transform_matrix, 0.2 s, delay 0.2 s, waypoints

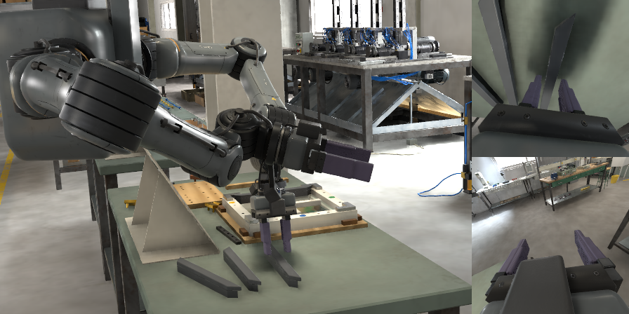R 536 -202 330, 97 0 -26, 0 -100 0, 94. L 349 216 47, 6 -16 -98, 93 36 0, 36. Base. Camera 508 -1308 575, -15 97 -20, 99 14 -6
right matrix: 0.259 -0.002 0.966 0.536 0.000 -1.000 -0.002 -0.202 0.966 0.001 -0.259 0.330; gripper: 0.094
left matrix: -0.356 0.932 0.063 0.349 0.918 0.362 -0.164 0.216 -0.176 0.000 -0.984 0.047; gripper: 0.036
base: 0.000 0.000 0.000

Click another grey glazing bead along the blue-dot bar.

right matrix: 0.265 0.006 0.964 0.536 -0.002 -1.000 0.007 -0.201 0.964 -0.003 -0.265 0.330
left matrix: -0.347 0.936 0.064 0.349 0.922 0.353 -0.157 0.215 -0.169 0.005 -0.986 0.032
base: 0.000 0.000 0.001
